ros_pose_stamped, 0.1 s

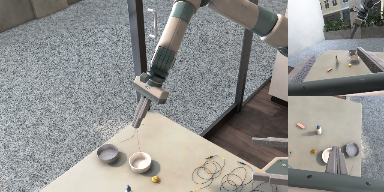R 740 -427 945, 51 -4 -86, 11 -99 11, 0. L 602 -17 1002, 60 -80 -7, -80 -60 -3, 128. Camera 1219 302 1742, -46 -64 -61, -78 62 -7
right_pose: {position: {x: 0.7397, y: -0.4269, z: 0.9448}, orientation: {x: 0.961, y: 0.067, z: 0.264, w: 0.038}}
right_gripper: {position: 0.0000}
left_pose: {position: {x: 0.6023, y: -0.0169, z: 1.0021}, orientation: {x: 0.650, y: -0.337, z: 0.613, w: 0.297}}
left_gripper: {position: 0.1280}

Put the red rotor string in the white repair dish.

right_pose: {position: {x: 0.7400, y: -0.4262, z: 0.8979}, orientation: {x: 0.961, y: 0.067, z: 0.264, w: 0.038}}
right_gripper: {position: 0.0021}
left_pose: {position: {x: 0.6025, y: -0.0174, z: 1.0017}, orientation: {x: 0.649, y: -0.337, z: 0.613, w: 0.297}}
